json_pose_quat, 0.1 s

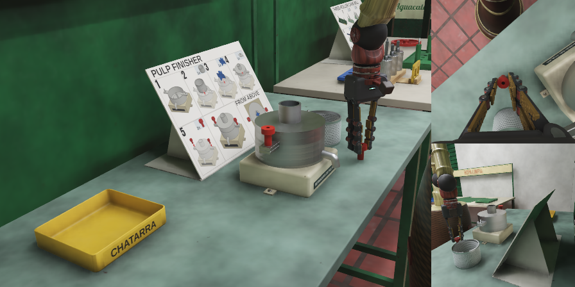R 298 -347 49, 0 -1 -100, 79 61 -1, 27. Base. Camera 311 825 510, 29 -88 -37, -96 -29 -5
{"arm": {"position": [0.298, -0.347, 0.049], "rotation": [0.000, 0.442, 0.897, -0.004], "gripper": 0.027}, "base": [0.000, 0.000, 0.000]}

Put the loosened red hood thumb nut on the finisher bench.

{"arm": {"position": [0.298, -0.346, 0.045], "rotation": [0.000, 0.440, 0.898, -0.004], "gripper": 0.018}}
